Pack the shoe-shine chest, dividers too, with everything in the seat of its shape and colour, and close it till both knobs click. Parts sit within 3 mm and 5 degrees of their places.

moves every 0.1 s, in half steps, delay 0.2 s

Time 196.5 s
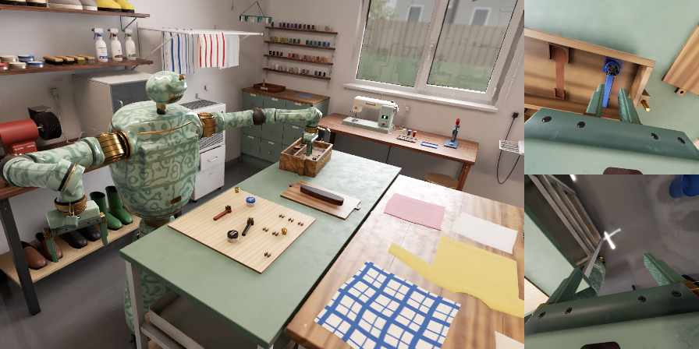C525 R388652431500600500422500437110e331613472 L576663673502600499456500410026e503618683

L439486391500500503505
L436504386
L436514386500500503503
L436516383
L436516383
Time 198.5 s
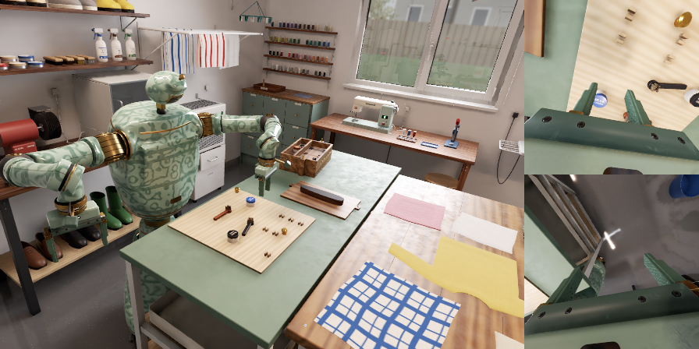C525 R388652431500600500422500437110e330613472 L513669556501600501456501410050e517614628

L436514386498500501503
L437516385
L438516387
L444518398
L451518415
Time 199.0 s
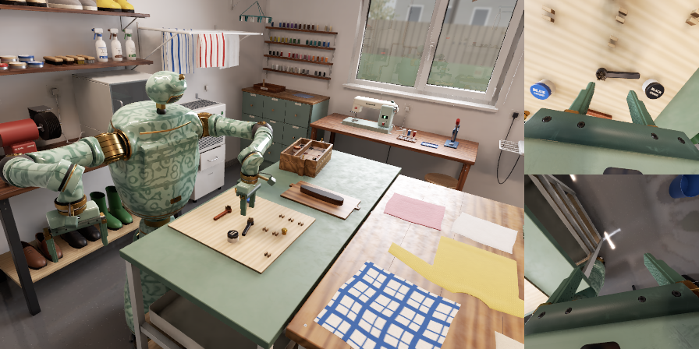C525 R388652431500600500422500437110e330613472 L494674522500600501456501410058e503616590

L466520443
L482520468497500500503
L493512487
hold
hold
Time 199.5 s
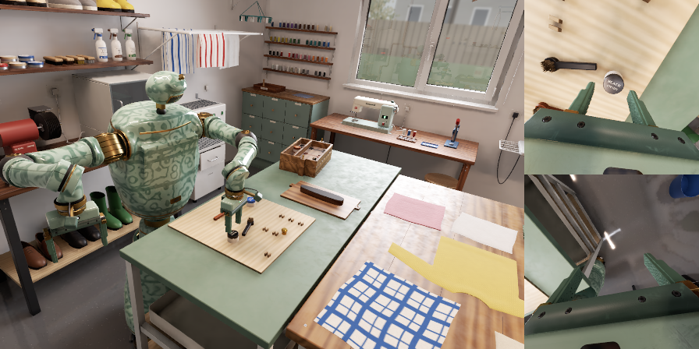C525 R388652431500600500422500437110e330613472 L485678505500600501456501410061e491619578

hold
hold
L501508502
L501520502
L500530500
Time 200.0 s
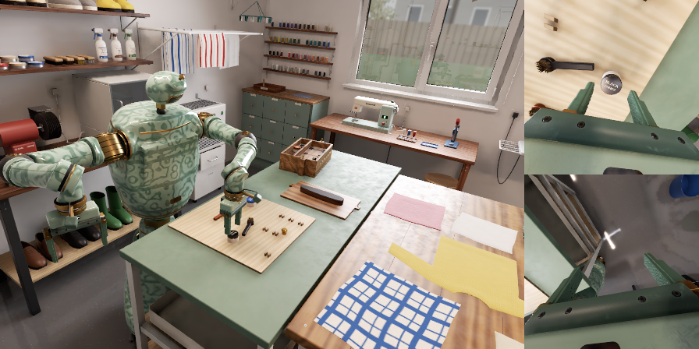C525 R388652431500600500422500437110e330613472 L485679505500600500456500410061e491620577

L500536500
L498532501
L498520501
hold
hold
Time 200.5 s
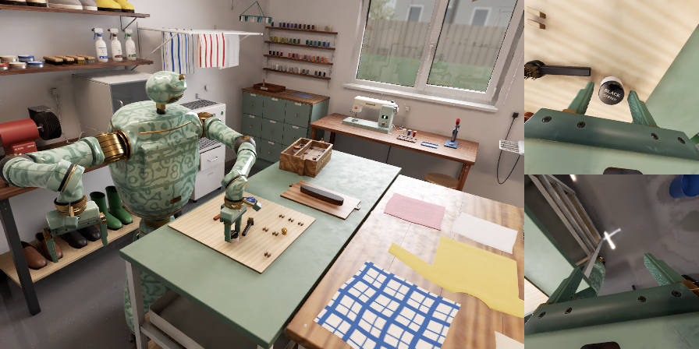C525 R388652431500600500422500437110e330613472 L485687505500600500456500410061e491624577

L500498500499500498471
hold
hold
hold
hold
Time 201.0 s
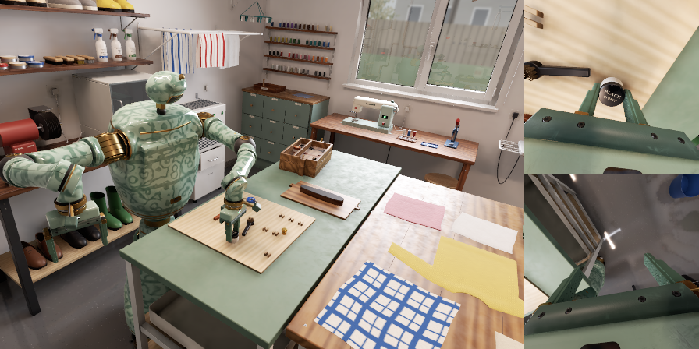C525 R388652431500600500422500437110e330613472 L485688505500600500456500410040e491625577

hold
L500488503
L503474510
L512464533
L523460563501502502500
L532464590
L538472608501502502500
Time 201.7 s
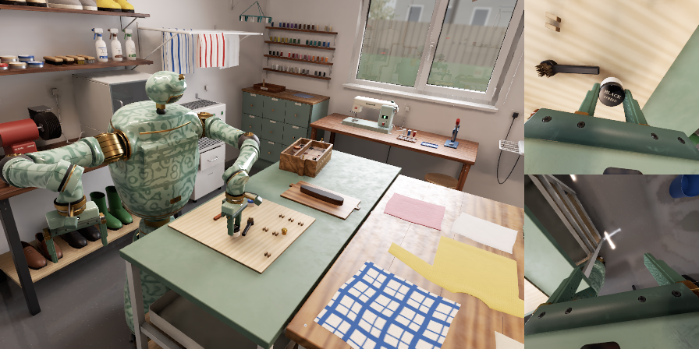C525 R388652431500600500422500437110e330613472 L487682510501600499456500410040e495622581

L542476617
L542476617503502500500
L542476617503502500500e543490612
L542476617503502500500
L543476619501502502500
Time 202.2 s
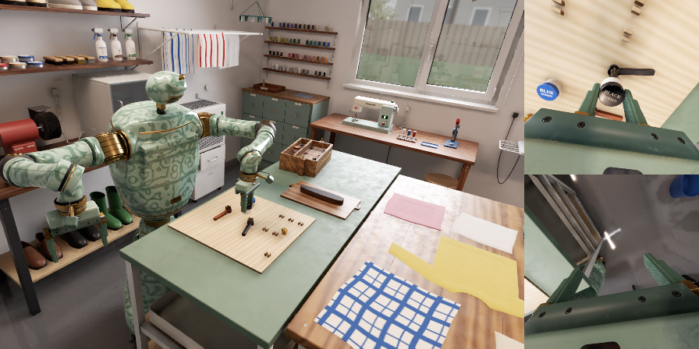C525 R388652431500600500422500437110e330613472 L498675539501600499454499411040e512615607

L543476619503504500500
L543476619
L542476617503502500500
L542476617
L541476616503502500500
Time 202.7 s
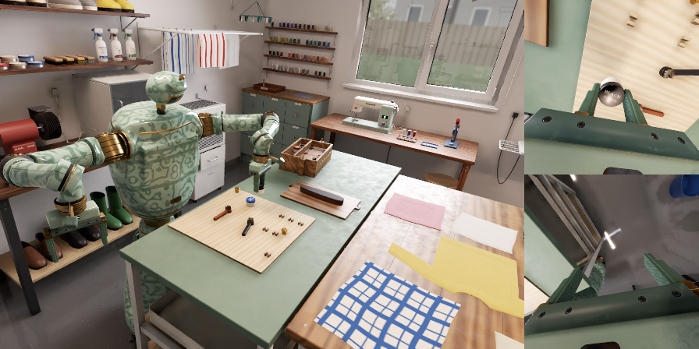C525 R388652431500600500422500437110e331613472 L510668571501600499452499412040e518613640

L542476617
L541476616503502500500
L543476615
L542478613500502500500
L537480604
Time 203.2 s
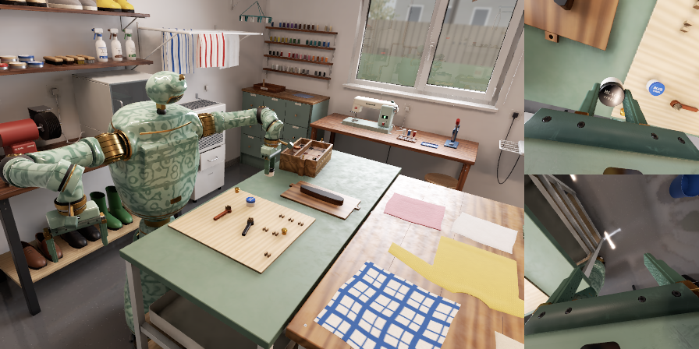C525 R388652431500600500422500437110e331613472 L522661605500600499450500413040e507615676

L531482588503502500500
L524488561
L516492536
L507496517
L500498507
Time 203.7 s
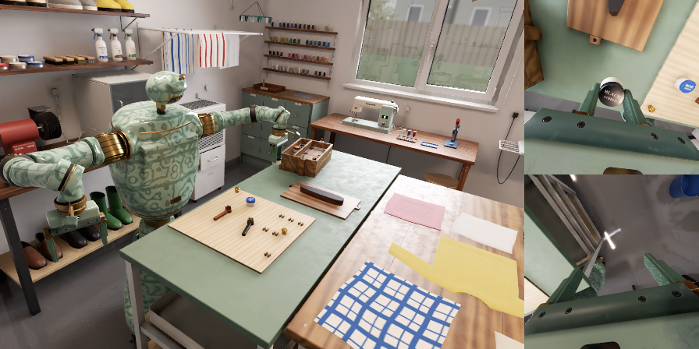C525 R388652431500600500422500437110e331613472 L530657625500600500449500414040e498618689

hold
hold
hold
B504507504
B510519511
B516530516
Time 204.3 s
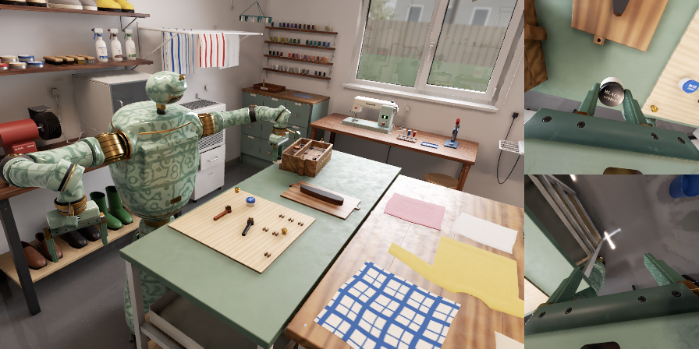C525 R389652431500600500423500437110e332613472 L530657626500600500449500414040e499618690

B519536520
B518536520
B516530516
B511519510
hold
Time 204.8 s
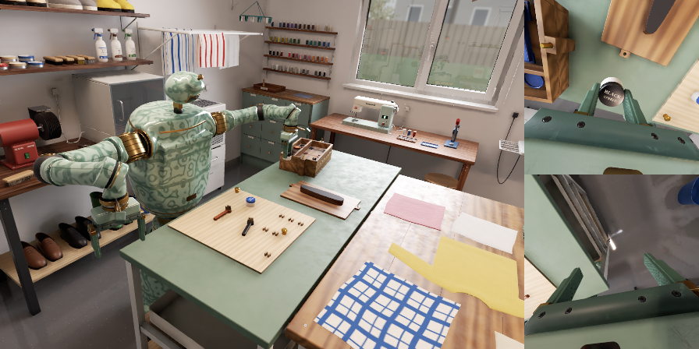C525 R415652439500600500426500432110e354613476 L545657642499600500454500411040e508618703

hold
hold
hold
hold
hold
